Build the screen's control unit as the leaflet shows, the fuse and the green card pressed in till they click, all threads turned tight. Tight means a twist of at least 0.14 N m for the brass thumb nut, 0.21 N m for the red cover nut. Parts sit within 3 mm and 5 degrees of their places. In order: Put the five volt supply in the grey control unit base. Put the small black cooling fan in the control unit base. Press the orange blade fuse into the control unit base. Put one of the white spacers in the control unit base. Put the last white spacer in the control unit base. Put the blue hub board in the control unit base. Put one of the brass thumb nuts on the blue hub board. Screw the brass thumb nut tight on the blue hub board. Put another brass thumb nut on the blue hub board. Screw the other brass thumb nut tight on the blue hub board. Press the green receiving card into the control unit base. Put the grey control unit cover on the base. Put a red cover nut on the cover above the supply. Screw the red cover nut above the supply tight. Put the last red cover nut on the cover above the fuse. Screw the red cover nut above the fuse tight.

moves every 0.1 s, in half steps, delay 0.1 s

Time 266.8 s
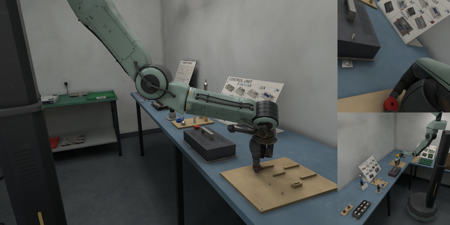C515 R578603433500600500546500589012t519534648i521577650m508553580r487549571e488520420

R486464513500504500500m500501498r500501498
R473468526500510500500
R459470542500514500500t503513497m500501499r500502499
R450474551500516500500
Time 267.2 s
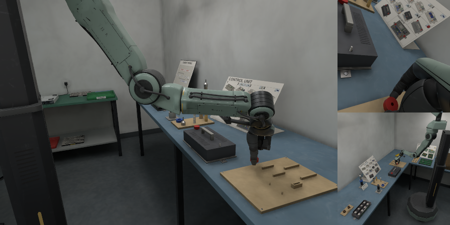C515 R575596436500600500549500587012t519534648i521577650m508554576r487550568e481525423

R444474557500520500500
R438474566502522499500
R433474570502524499500
R432476568503524501500
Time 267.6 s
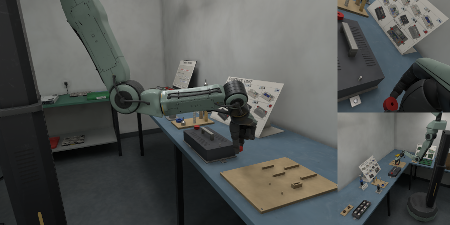C515 R561589450501600500563500578012t520534649i521577650m508554576r487552568e457535431

R442486558503520501500
R459500542500514500500
R479506524500508500500
R493504509
